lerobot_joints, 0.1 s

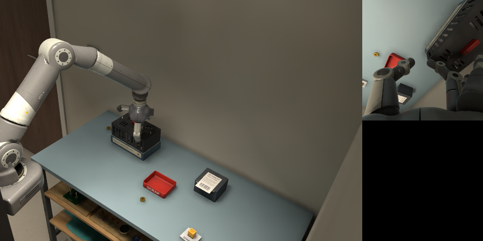R joints 11 40 -20 89 0 61 -71, 615 -259 190, 2 0 -100, 95 30 2, 29, tips 0 -32 176, 30 122 159, 0 21 177, -30 122 159. Torso joints 873. Base. Camera -629 -861 1272, 77 25 -58, 37 -93 9
{"j1.pos": 11.5, "j2.pos": 40.0, "j3.pos": -19.6, "j4.pos": 89.3, "j5.pos": 0.2, "j6.pos": 61.2, "j7.pos": -71.0, "grip.pos": 19, "thumb_x.pos": 0.0, "thumb_y.pos": -31.8, "thumb_z.pos": 175.5, "index_x.pos": 30.3, "index_y.pos": 122.0, "index_z.pos": 159.0, "middle_x.pos": 0.0, "middle_y.pos": 20.5, "middle_z.pos": 177.1, "ring_x.pos": -30.3, "ring_y.pos": 122.4, "ring_z.pos": 159.1, "t1.pos": 873.0, "forward.pos": 0.0, "left.pos": 0.0, "turn_left.pos": 0.0}

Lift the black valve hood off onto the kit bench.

{"j1.pos": 7.2, "j2.pos": 42.3, "j3.pos": -23.1, "j4.pos": 84.9, "j5.pos": 1.5, "j6.pos": 65.0, "j7.pos": -63.9, "grip.pos": 13, "thumb_x.pos": 0.0, "thumb_y.pos": -25.8, "thumb_z.pos": 174.5, "index_x.pos": 30.3, "index_y.pos": 116.0, "index_z.pos": 164.0, "middle_x.pos": 0.0, "middle_y.pos": 16.6, "middle_z.pos": 176.1, "ring_x.pos": -30.3, "ring_y.pos": 119.4, "ring_z.pos": 162.1, "t1.pos": 873.1, "forward.pos": 0.0, "left.pos": 0.0, "turn_left.pos": 0.0}
